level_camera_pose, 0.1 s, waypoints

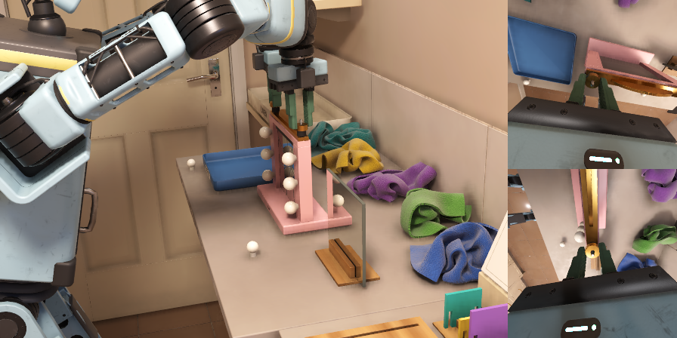R 74 345 1246, 1 100 -1, 92 -1 39, 24. L 28 347 1455, 1 100 -1, 21 -1 -98, 25. Base. Camera 586, -2 33 94, 100 6 0
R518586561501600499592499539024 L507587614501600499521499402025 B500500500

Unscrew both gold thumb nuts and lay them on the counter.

R518587561501600499526500596000 L507587614501600500590499455000 B499500500
